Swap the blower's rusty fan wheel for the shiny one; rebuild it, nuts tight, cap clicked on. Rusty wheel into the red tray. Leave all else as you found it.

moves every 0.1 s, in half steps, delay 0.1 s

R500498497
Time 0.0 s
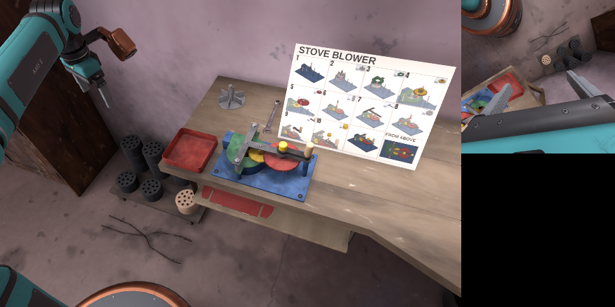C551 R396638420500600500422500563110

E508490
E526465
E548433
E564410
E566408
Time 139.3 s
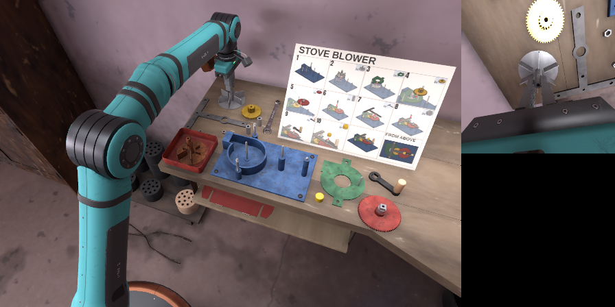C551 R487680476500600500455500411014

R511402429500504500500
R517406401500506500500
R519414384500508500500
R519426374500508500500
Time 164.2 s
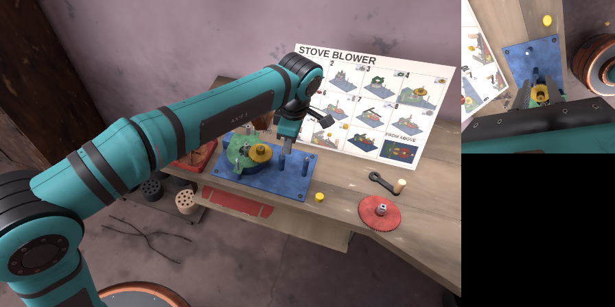C551 R534663384499600501462500408030

R630512421
R629518419
R627522420
R628526422
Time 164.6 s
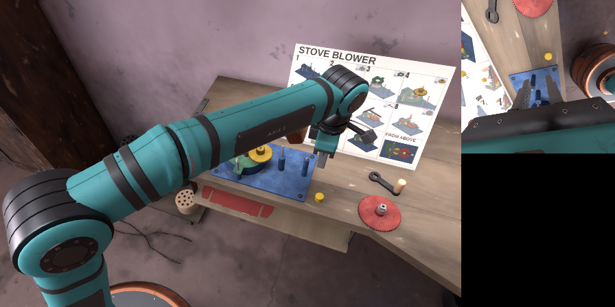C551 R554665372499600501462500408030

R626528422
R625530425
R621534427
R605534435
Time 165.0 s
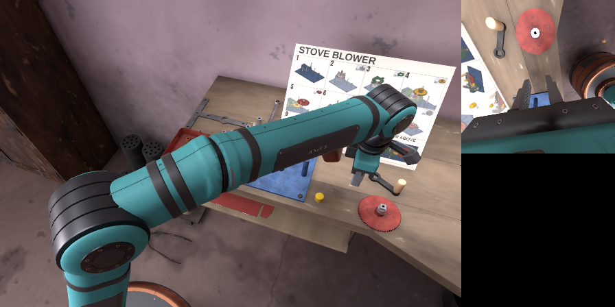C551 R573669360499600501462500408030

R585532448
R555524465
R530514479
R511506491
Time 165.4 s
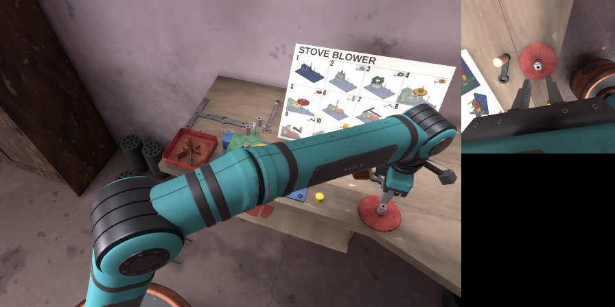C551 R587674352500600500462500408030

hold
hold
hold
R497516499
R497538499
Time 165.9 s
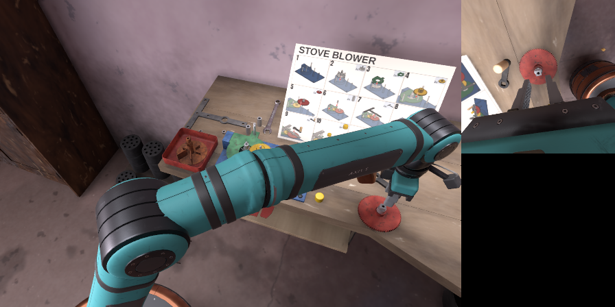C551 R588675351500600500462500408030

R497554499
R497558499
R497548499
R496536500
